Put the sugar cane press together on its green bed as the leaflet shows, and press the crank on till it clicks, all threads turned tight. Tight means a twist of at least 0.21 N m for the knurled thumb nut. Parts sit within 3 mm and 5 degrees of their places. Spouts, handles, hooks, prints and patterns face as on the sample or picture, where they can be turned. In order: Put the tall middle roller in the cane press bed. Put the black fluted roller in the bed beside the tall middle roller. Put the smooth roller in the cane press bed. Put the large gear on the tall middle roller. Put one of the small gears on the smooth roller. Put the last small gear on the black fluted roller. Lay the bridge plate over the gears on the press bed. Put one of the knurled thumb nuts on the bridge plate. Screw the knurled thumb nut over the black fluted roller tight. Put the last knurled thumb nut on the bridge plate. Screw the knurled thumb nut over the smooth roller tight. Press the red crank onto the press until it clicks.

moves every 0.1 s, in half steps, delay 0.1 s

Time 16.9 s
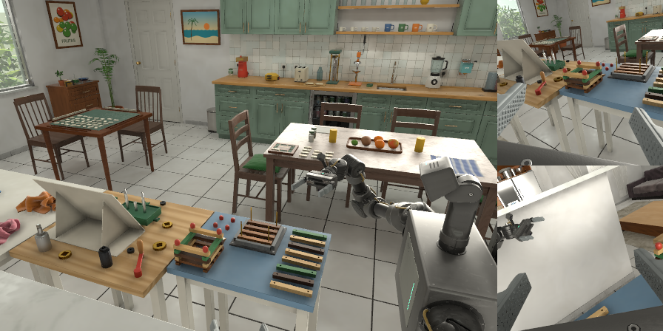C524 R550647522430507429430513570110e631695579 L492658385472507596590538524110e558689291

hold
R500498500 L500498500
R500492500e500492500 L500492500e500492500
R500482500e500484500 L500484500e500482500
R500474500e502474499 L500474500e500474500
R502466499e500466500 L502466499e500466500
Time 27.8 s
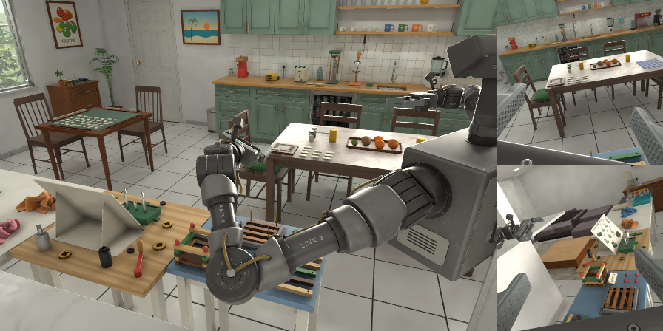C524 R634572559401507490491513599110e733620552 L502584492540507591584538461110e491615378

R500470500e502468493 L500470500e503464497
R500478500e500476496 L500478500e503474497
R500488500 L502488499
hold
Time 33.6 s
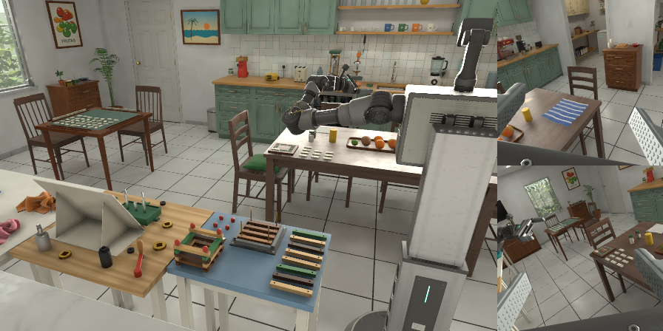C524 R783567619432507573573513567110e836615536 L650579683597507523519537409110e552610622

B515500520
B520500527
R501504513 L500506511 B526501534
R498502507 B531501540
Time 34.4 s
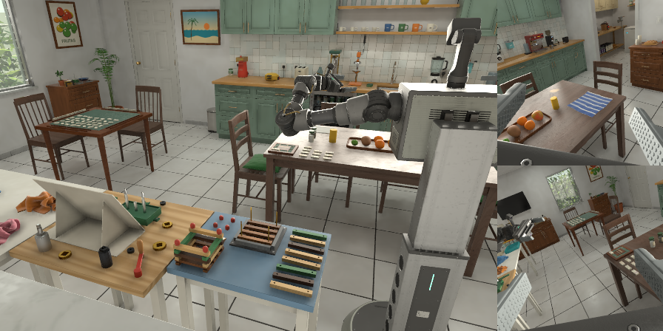C524 R768567658419507558558513580110e837615595 L625579694590507543538538415110e540610615

B551503566
B555504571
R496498500 L496500500 B559504575
B561504578
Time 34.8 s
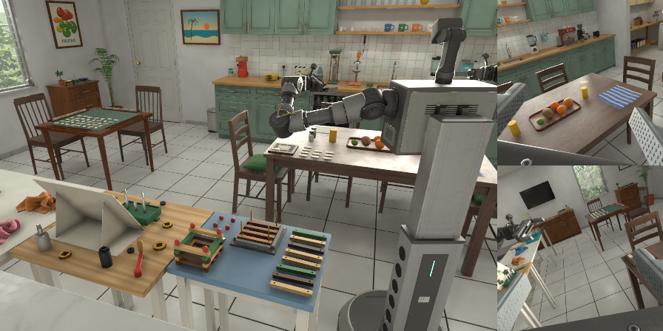C524 R746567696409507540541513590110e826615648 L599579701580507560554538425110e532610606

B562505579
B564505583
L497500497 B566505585
B567506585
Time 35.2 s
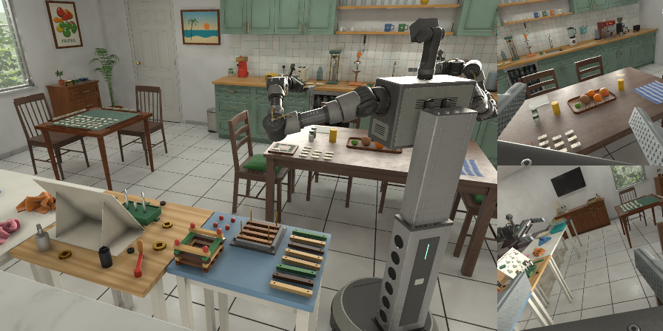C524 R711567733402507517518513598110e800615707 L566579703563507577570538440110e524610594

B567506586
B567506585
B567506584
B565506583
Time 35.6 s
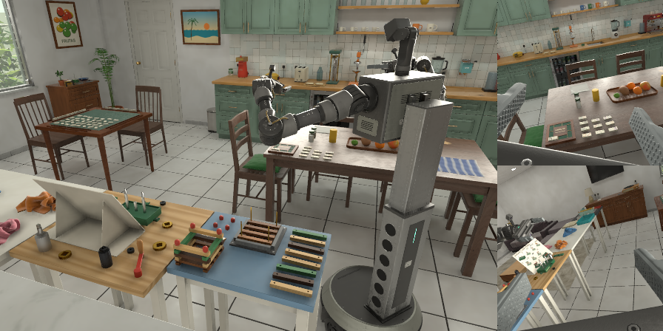C524 R665567762401507491492513599110e757615759 L532579696541507591583538460110e520610579

B564505581
B563505579
B560505576
B558505575
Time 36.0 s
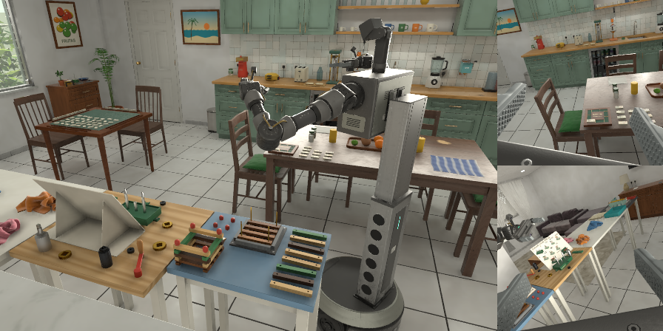C524 R616567777406507468469513594110e707615796 L503579681518507598591537481110e519610566

B554504569
B551504564
B547504560
L502498499 B542503553
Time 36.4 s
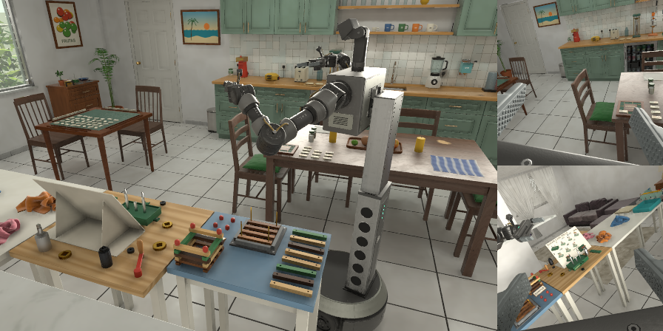C524 R572567781414507449450513585110e659615818 L481579663497507600593537500110e521610554

B538503546
R506498498 B534502540
B530502534
B524502527
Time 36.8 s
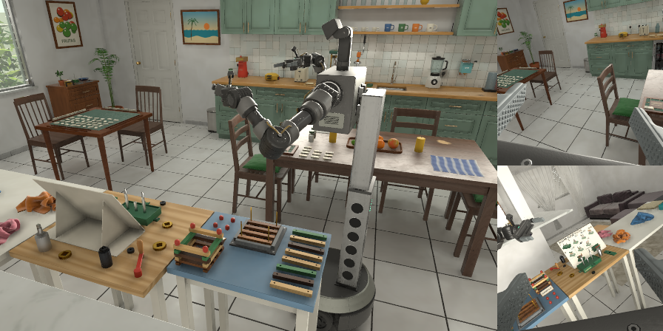C524 R541567777423507437438513577110e625615826 L469579648483507598592537514110e524610547

R504500500 L503500501 B519501520
B514501513
L505498502 B508501507
B503501504
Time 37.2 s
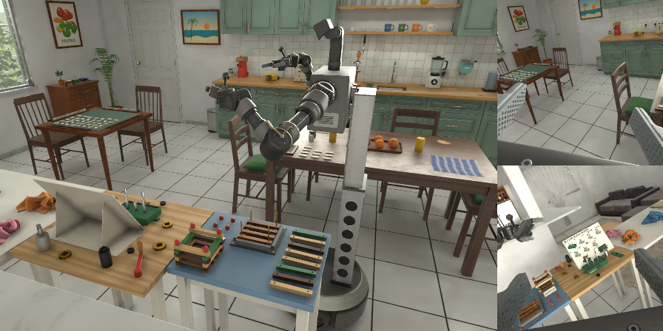C524 R528567775427507432433513573110e612615829 L463579642477507597591537519110e524610545

B505501502
R504498500 B513501502
L497500499 B523501501
B532501496
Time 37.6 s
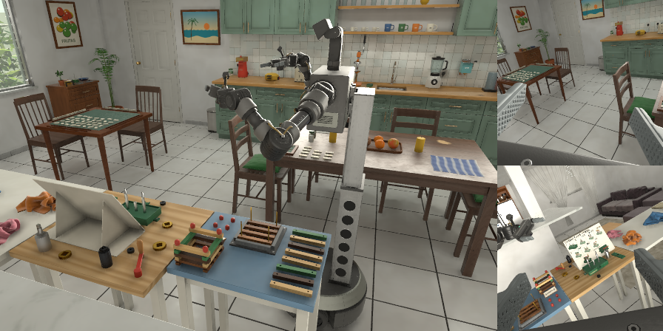C524 R525567775428507431432513573110e604615830 L463578641475507597590538521110e521610545

B541500491
B549500489
B555499490
B561499492
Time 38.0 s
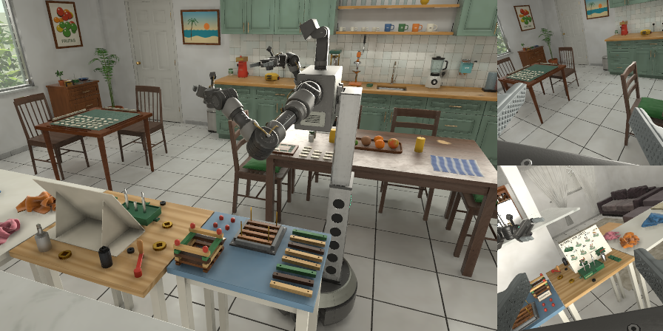C524 R506567781428507431432513572110e585615837 L444579646475507597590538521110e503610551

B565499492
L496502500 B569498494
B571498494
B572498496
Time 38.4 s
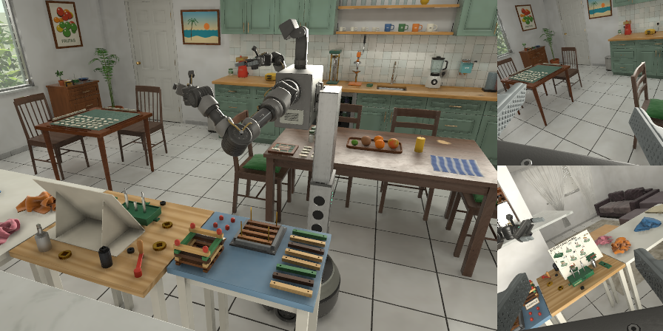C524 R481567791427507432433513573110e560615847 L417579657476507597590538520110e474610562

B572498498
B568498499
B566498500
B561499502
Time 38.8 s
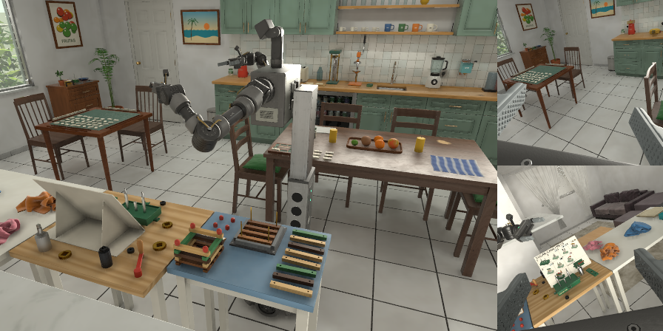C524 R453568802427507432433513573110e534615857 L388579669477507597591537519110e446610573

B557499503
B550499503
B542499501
B535499502
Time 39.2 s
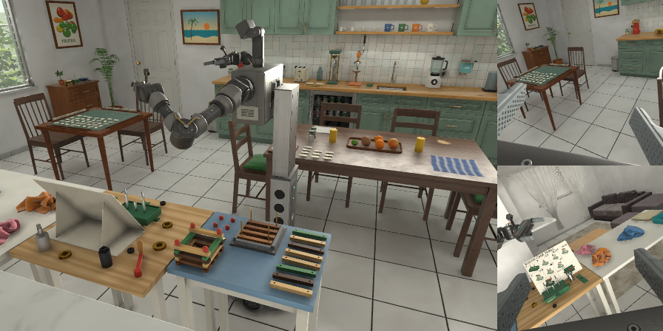C524 R431568810427507432433513573110e513615864 L366579677477507597591537519110e425610580

B526499502
B516499502
B507499502
hold
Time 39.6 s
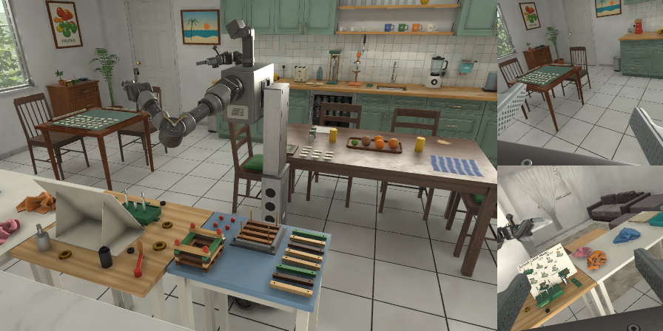C524 R421568814427507432433513573110e505615867 L357579680476507597591537519110e419610582

hold
hold
hold
hold
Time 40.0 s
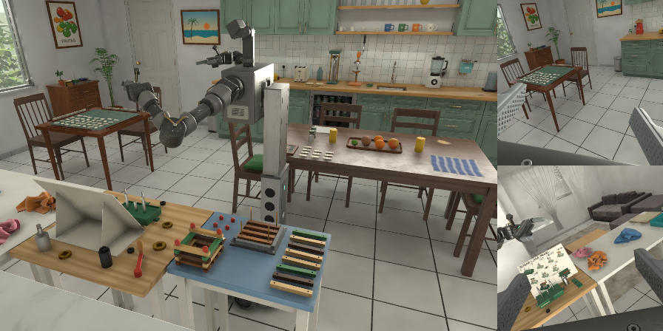C524 R422567813427507432433513573110e505615867 L359579679476507597590538520110e419610582

hold
hold
hold
hold
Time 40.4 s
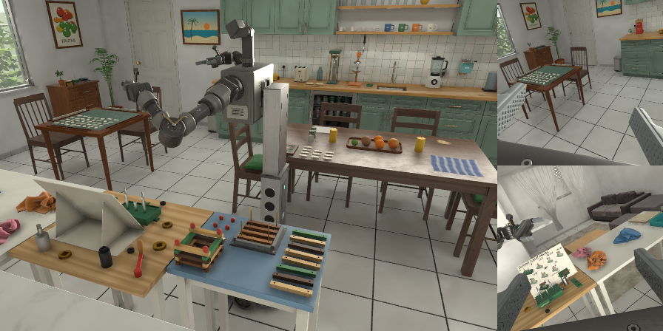C524 R422567813427507432433513573110e505615867 L358579680476507597591537520110e419610582

hold
B501500500
B508500500
B521500500
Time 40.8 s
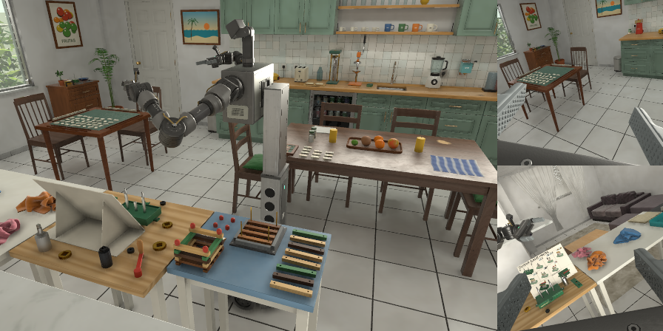C524 R422567813427507432433513573110e505615868 L358579680476507597591538520110e417610583

B537500502
B549501506
B555501506
B555501504
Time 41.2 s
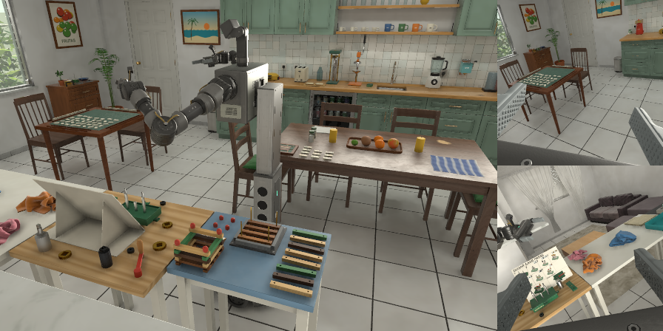C524 R408567820427507432434513574110e487615874 L343579687477507597591538519110e400610590

B550501502
B538501502
B522501501
B507501502
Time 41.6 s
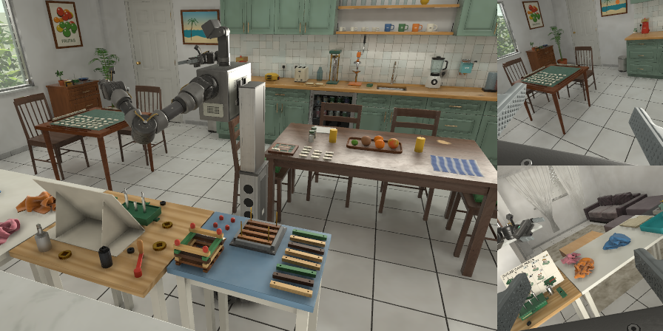C524 R387568826427507432433514573110e471615880 L323580693476507597591537519110e384610595

B502501504
B504501509
B508501516
B511501524
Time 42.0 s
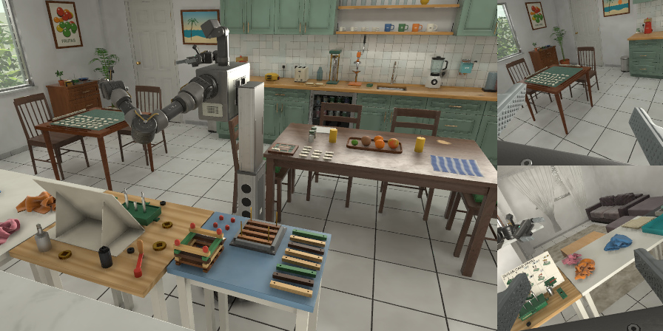C524 R386567824429507430431513572110e464615880 L325578689474507596590538522110e387610593

B514501531
L497502497 B517501537
R502498495 B520502543
B522502549
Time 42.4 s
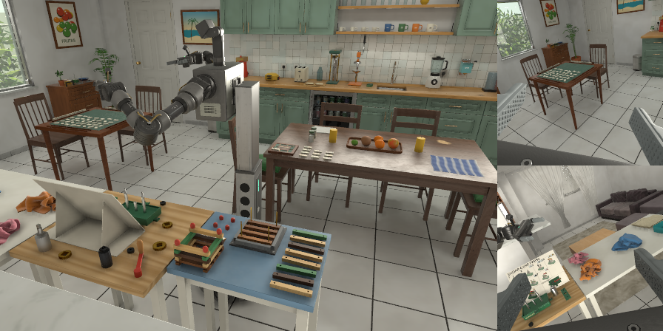C524 R369567817436507424425513564110e441615880 L321579677465507593588537530110e395610586

B524502553
B526502557
B529502563
R497500499 B531503567
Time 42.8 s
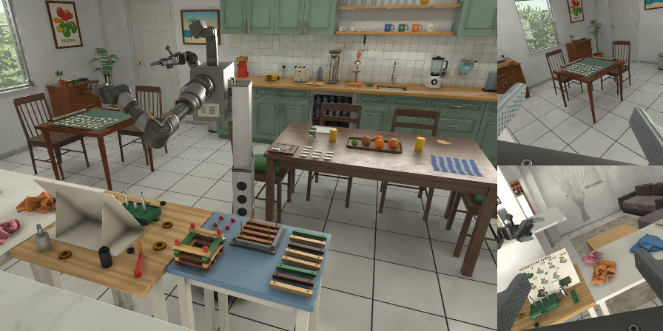C524 R345567800450507414415513551110e404615875 L322579654449507586581538545110e410610577

L500500496 B532503571
R500498496 B533503575
B535503577
B536503579
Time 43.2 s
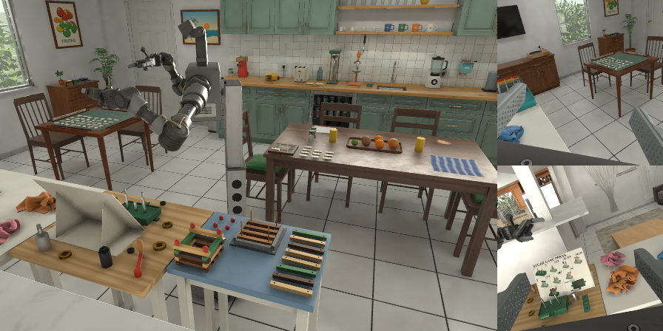C524 R318567773470507405406513531110e358615858 L328579625432507573570538561110e431610570

R499500498 B537504582
B537504585
B538504585
B538504584
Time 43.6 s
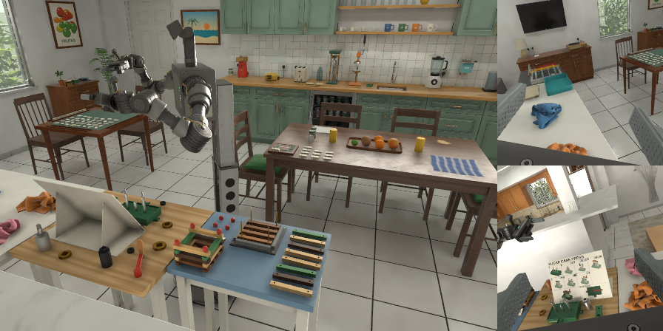C524 R295567736494507400401513507110e312615828 L341579596416507554552538577110e456610567

B538504584
B538504584
B538504583
L502500499 B537504581
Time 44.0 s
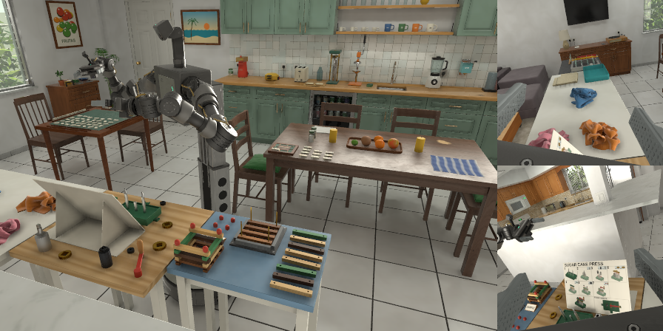C524 R282567693520507402403513481110e275615786 L363579569405507530531538587110e480610571

B536504579
B534503574
L503500501 B533503570
B531503567
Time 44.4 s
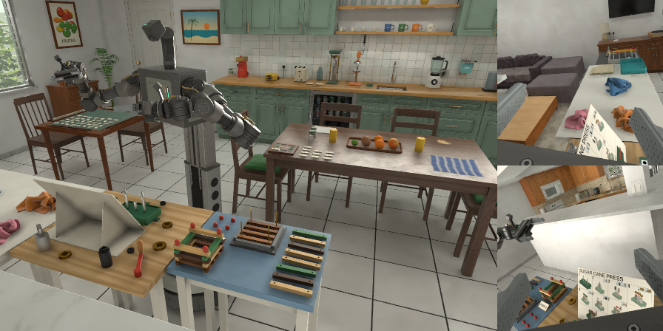C524 R280567650543507410410513458110e252615740 L389579549400507506509537592110e502610580

B530503564
R501500502 B528503559
B526502554
B523502547
